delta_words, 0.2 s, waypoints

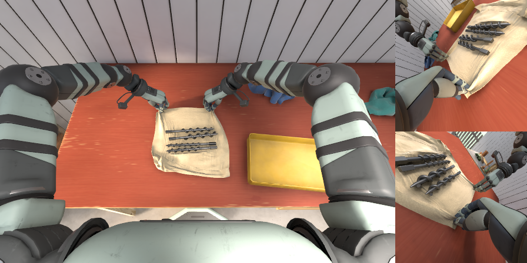R 58 640 443, 0 100 0, -100 0 -5, 0, tips 13 39 104, 18 49 105, 3 44 105, -11 42 102. L -153 640 438, 1 100 0, -100 1 1, 0, tips 10 -41 104, 19 -44 106, 4 -49 105, -11 -38 102. Base. Head 0 62. Camera 1514, 0 88 47, 100 0 0

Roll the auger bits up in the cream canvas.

R left 2 away 6 tipaway 0t506536475i499478489m501489494r500500500 L left 4 away 8 tipaway 0t509463475i496526485m500513494r500500500 B500500500 E501499
